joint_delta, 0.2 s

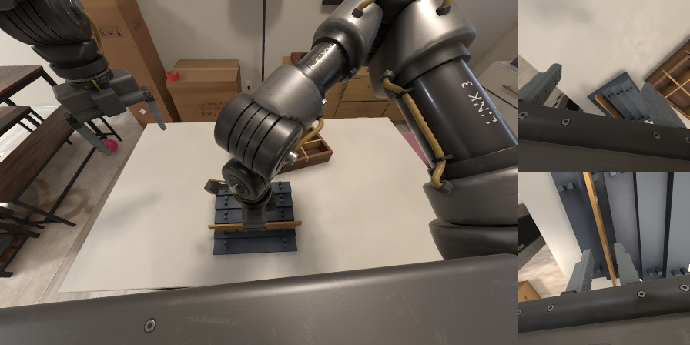R joints 114 -5 -99 134 -66 10 142, 291 -12 107, 0 0 -100, 100 -5 0, 30. L joints 146 30 -126 119 -64 39 -151, 440 240 276, 0 0 -100, 60 -80 0, 110. Torso joints 669. Base. Camera 123 -7 536, 59 -5 -80, -9 -100 0

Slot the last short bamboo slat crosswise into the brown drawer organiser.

R485496487499499482496500 L499500500499500500499500
